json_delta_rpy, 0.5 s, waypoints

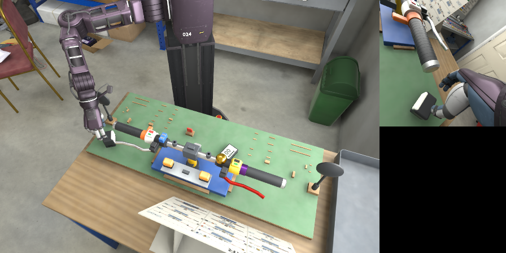R 465 -409 963, -13 -2 -99, 99 5 -13, 40, tips 12 13 104, 20 66 105, 5 66 105, -8 34 55, -18 33 50. Base. Camera 1063 -110 1725, -59 4 -80, 12 99 -5

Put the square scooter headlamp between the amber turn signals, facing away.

{"arm": {"position": {"x": -10.2, "y": -0.7, "z": -16.0}, "rotation": {"roll": 0.2, "pitch": 0.3, "yaw": 0.6}, "grip": 0.51, "thumb": {"thumb_x": -0.4, "thumb_y": -0.8, "thumb_z": -0.1}, "middle": {"middle_x": 0.0, "middle_y": -0.1, "middle_z": 0.0}, "ring": {"ring_x": 0.0, "ring_y": -0.1, "ring_z": 0.0}, "little": {"little_x": 0.4, "little_y": 0.0, "little_z": -0.6}}, "base": {"forward": -0.5, "left": -0.3, "turn_left": 0.0}}
